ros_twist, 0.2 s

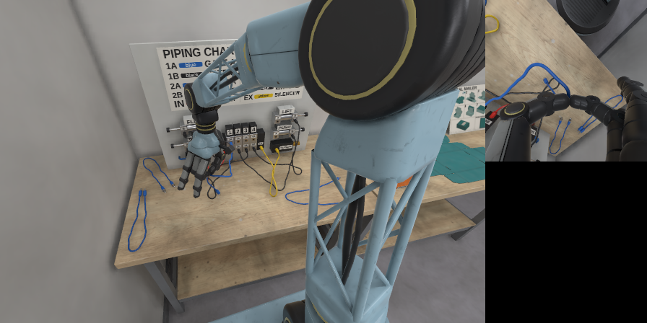R 568 142 246, -4 4 -100, -61 79 5, 0, tips 0 -6 159, 30 94 176, 0 14 160, -30 106 172. Base. Head -16 40. Camera 21 180 750, 74 -21 -64, -28 -96 0

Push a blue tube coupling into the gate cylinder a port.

twist: {linear: {x: 0.082, y: 0.145, z: 0.062}, angular: {x: -0.01, y: -0.01, z: 0.42}}
gripper: {position: 0.000}
thumb: {thumb_x: 0.000, thumb_y: 0.000, thumb_z: 0.000}
index: {index_x: 0.000, index_y: 0.000, index_z: 0.000}
middle: {middle_x: 0.000, middle_y: 0.000, middle_z: 0.000}
ring: {ring_x: 0.000, ring_y: 0.000, ring_z: 0.000}
cmd_vel: {linear: {x: 0.000, y: 0.000}, angular: {z: 0.00}}
head: {pan: 0.00, tilt: 0.00}
